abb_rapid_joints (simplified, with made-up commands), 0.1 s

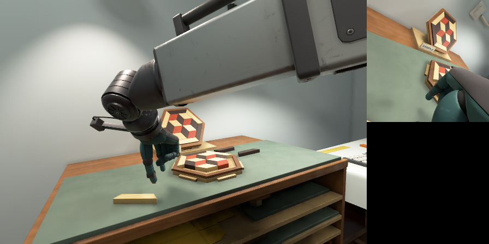R joints -24 79 126 -43 -72 86, 685 154 897, 5 -7 -100, 63 -77 9, 22, tips 16 19 122, 15 76 123, 6 36 87, -9 32 78, -18 33 70. Torso joints 700. Base. Camera 269 353 1077, 82 -56 -13, -57 -82 -6
MoveAbsJ [-24.1,79.2,126.0,-42.6,-72.1,85.7], v10, fine, tool0;
g_MoveTo 22.4;
Set_thumb [15.5,18.5,121.7];
Set_index [15.4,76.0,122.7];
Set_middle [6.1,36.0,86.5];
Set_ring [-8.8,31.6,77.9];
Set_little [-18.2,32.6,69.5];
Set_torso [700.0];
Set_base [0.0,0.0,0.0];

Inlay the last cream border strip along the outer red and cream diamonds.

MoveAbsJ [-26.9,79.0,132.4,-41.1,-69.9,83.1], v300, fine, tool0;
g_MoveTo 22.1;
Set_thumb [15.3,18.4,121.6];
Set_index [15.3,76.4,122.7];
Set_middle [6.1,36.2,87.0];
Set_ring [-8.9,30.8,77.0];
Set_little [-18.1,32.6,69.8];
Set_base [-0.2,-0.1,0.0];
